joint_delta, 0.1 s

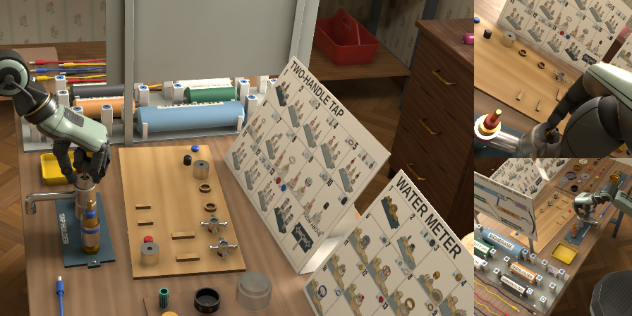R joints -24 -12 128 -12 -81 19, 457 139 134, 0 0 -100, 100 5 0, 14, tips 19 32 148, 20 78 150, 8 53 77, -13 50 69. Torso joints 757. Base. Camera 620 -978 929, 10 83 -55, 99 -6 9

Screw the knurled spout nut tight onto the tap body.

R435520484383435686486t502514497i503484495m500501499r500500499 B500500500
